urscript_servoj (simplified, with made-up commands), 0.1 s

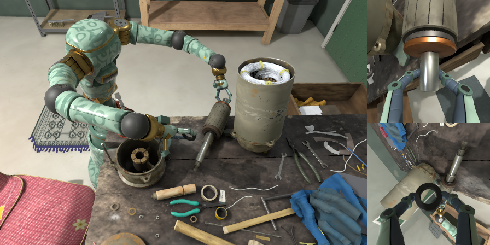R joints 129 44 -124 54 -25 57 -26, 584 -241 1114, 56 59 -58, -68 -7 -73, 35, tips 0 -23 97, 0 22 97. L joints 85 34 -71 66 -90 54 -163, 602 111 939, 50 -50 -71, -82 0 -57, 19, tips 0 16 96, 0 -14 96. Torso joints 315. Camera 736 -623 1668, -25 59 -77, 90 44 4
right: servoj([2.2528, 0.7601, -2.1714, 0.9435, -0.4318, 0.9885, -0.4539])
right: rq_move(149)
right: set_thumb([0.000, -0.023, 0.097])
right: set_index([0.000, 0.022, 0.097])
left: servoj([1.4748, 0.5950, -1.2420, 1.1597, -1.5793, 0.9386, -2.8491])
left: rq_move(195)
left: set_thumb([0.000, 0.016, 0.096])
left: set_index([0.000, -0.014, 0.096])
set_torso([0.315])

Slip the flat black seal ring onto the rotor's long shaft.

right: servoj([2.1759, 0.7347, -2.1575, 0.8596, -0.5190, 1.0655, -0.3593])
right: rq_move(160)
right: set_thumb([0.000, -0.021, 0.096])
right: set_index([0.000, 0.019, 0.096])
left: servoj([1.4758, 0.5943, -1.2423, 1.1624, -1.5796, 0.9385, -2.8484])
left: rq_move(241)
left: set_thumb([0.000, -0.007, 0.085])
left: set_index([0.000, 0.013, 0.081])
